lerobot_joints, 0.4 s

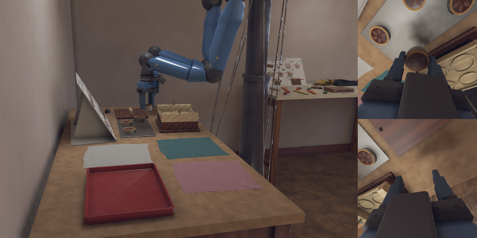R joints -2 -4 116 0 -111 20, 401 -204 140, 0 0 -100, -31 -95 0, 66. L joints -19 8 98 0 -105 -26, 461 86 118, 0 0 -100, -70 -71 0, 52. Torso joints 802. Base. Camera 546 1728 460, -14 -96 -24, -99 14 1
{"right_j1.pos": -2.3, "right_j2.pos": -4.1, "right_j3.pos": 115.7, "right_j4.pos": -0.2, "right_j5.pos": -111.4, "right_j6.pos": 20.1, "right_grip.pos": 70, "left_j1.pos": -18.9, "left_j2.pos": 7.8, "left_j3.pos": 97.9, "left_j4.pos": -0.1, "left_j5.pos": -105.4, "left_j6.pos": -25.9, "left_grip.pos": 55, "t1.pos": 802.2, "forward.pos": 0.0, "left.pos": 0.0, "turn_left.pos": 0.0}

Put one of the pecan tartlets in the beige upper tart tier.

{"right_j1.pos": -2.3, "right_j2.pos": -4.1, "right_j3.pos": 115.6, "right_j4.pos": -0.2, "right_j5.pos": -111.4, "right_j6.pos": 20.1, "right_grip.pos": 70, "left_j1.pos": -22.6, "left_j2.pos": 1.4, "left_j3.pos": 105.8, "left_j4.pos": -0.1, "left_j5.pos": -107.1, "left_j6.pos": -22.2, "left_grip.pos": 53, "t1.pos": 802.2, "forward.pos": -0.2, "left.pos": 0.1, "turn_left.pos": 0.0}
